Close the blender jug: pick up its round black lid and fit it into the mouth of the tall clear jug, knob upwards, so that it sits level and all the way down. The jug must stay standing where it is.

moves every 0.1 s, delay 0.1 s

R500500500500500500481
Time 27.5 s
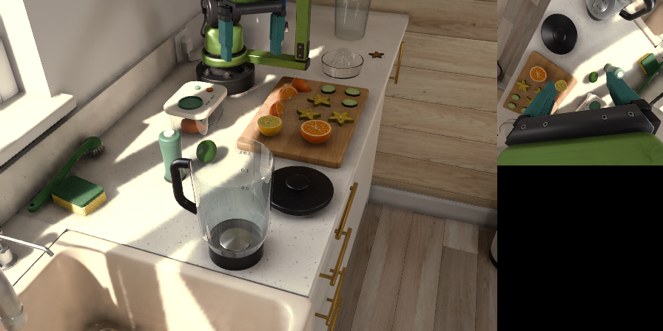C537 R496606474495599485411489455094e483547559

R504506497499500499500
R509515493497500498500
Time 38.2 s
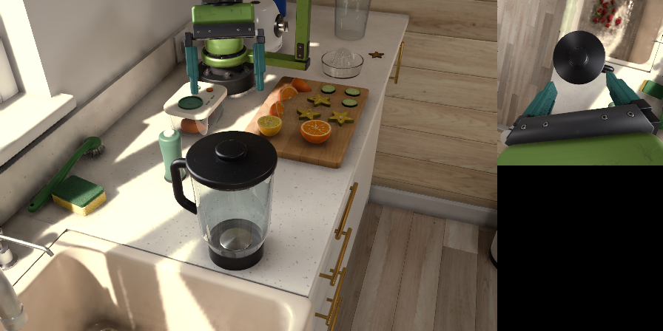C537 R486602431503589455400500494094e486561533

hold
hold
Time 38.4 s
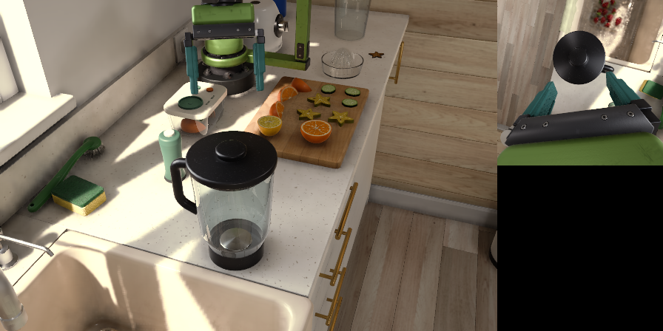C537 R486602431503589455400500494094e486561533

hold
hold
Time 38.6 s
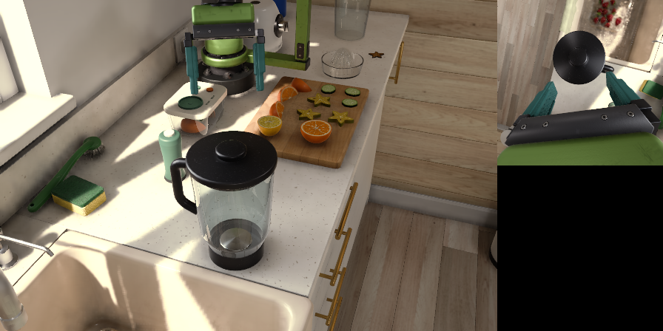C537 R486602431503589455400500494094e486561533

done
